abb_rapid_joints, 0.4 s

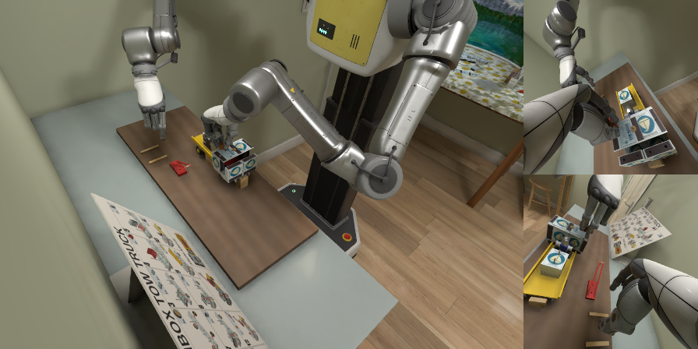R joints 66 66 -84 111 87 -33 -12, 608 -199 982, -1 0 -100, 38 93 0, 37, tips 13 14 134, 16 88 135, 6 47 80, -11 43 71. L joints 34 20 -36 119 54 -90 -11, 521 -11 1010, 0 0 -100, -17 99 0, 6, tips 17 -41 135, 26 -64 135, 7 -63 135, -11 -44 64. Torso joints 845. Base. Camera 879 523 1535, -49 -51 -70, -77 64 7
T_ROB_R: MoveAbsJ [66.0,65.5,-83.7,110.7,87.5,-33.1,-12.5], vmax, fine, tool0;
T_ROB_R: g_MoveTo 37.0;
T_ROB_R: Set_thumb [12.6,14.2,134.0];
T_ROB_R: Set_index [16.5,87.6,135.3];
T_ROB_R: Set_middle [6.3,47.2,80.2];
T_ROB_R: Set_ring [-10.6,43.4,70.9];
T_ROB_L: MoveAbsJ [34.1,19.6,-35.9,119.1,54.0,-89.8,-11.4], vmax, fine, tool0;
T_ROB_L: g_MoveTo 6.4;
T_ROB_L: Set_thumb [16.9,-40.8,134.8];
T_ROB_L: Set_index [25.9,-63.7,135.3];
T_ROB_L: Set_middle [7.1,-63.2,135.2];
T_ROB_L: Set_ring [-10.6,-44.4,64.0];
Set_torso [845.1];
Set_base [0.0,0.0,0.0];

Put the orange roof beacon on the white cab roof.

T_ROB_R: Set_thumb [13.0,14.2,134.1];
T_ROB_R: Set_index [16.5,88.3,135.3];
T_ROB_R: Set_middle [6.3,47.2,80.3];
T_ROB_R: Set_ring [-10.6,43.8,70.5];
T_ROB_L: MoveAbsJ [32.6,20.4,-36.2,123.5,53.7,-91.2,-9.1], vmax, fine, tool0;
T_ROB_L: g_MoveTo 0.0;
T_ROB_L: Set_thumb [17.4,-47.0,132.7];
T_ROB_L: Set_index [25.4,-60.9,134.5];
T_ROB_L: Set_middle [6.9,-60.0,133.8];
T_ROB_L: Set_ring [-10.6,-44.5,63.9];
